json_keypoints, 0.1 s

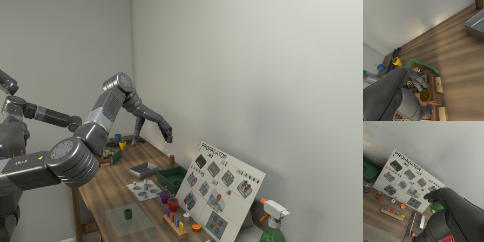R 525 -140 383, 0 0 -100, 100 9 0, 96, tips 15 -12 123, 21 106 124, 4 106 125, -13 107 122, -28 104 102. L 335 625 86, -1 -1 -100, -83 -55 1, 37, tips 15 -21 124, 24 -72 125, 6 -73 126, -10 -40 65, -22 -39 59. Base. Camera 343 -1151 713, 27 93 -25, 96 -28 -1
{"right": {"points": [524.5, -140.1, 503.1, 466.8, -145.8, 383.1, 582.2, -134.8, 383.1], "thumb": [15.0, -12.1, 123.1], "index": [21.1, 105.7, 124.2], "middle": [4.0, 106.3, 125.3], "ring": [-12.5, 106.7, 121.6], "little": [-28.1, 104.4, 102.2]}, "left": {"points": [336.5, 625.3, 206.0, 311.9, 609.1, 86.3, 359.1, 640.2, 85.7], "thumb": [15.4, -21.0, 124.5], "index": [23.9, -72.1, 125.3], "middle": [6.4, -73.0, 125.5], "ring": [-10.0, -40.0, 65.3], "little": [-21.6, -39.4, 59.2]}, "base": [0.0, 0.0, 0.000]}

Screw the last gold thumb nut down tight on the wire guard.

{"right": {"points": [524.7, -140.1, 502.8, 466.8, -145.7, 382.9, 582.3, -134.7, 382.8], "thumb": [14.9, -12.0, 123.1]}, "left": {"points": [336.5, 626.5, 206.1, 319.6, 602.3, 86.4, 352.1, 648.5, 85.8], "thumb": [15.5, -20.8, 124.5], "index": [23.9, -72.2, 125.3], "middle": [6.0, -73.5, 125.5], "ring": [-10.1, -40.1, 65.4], "little": [-21.3, -39.4, 59.2]}}
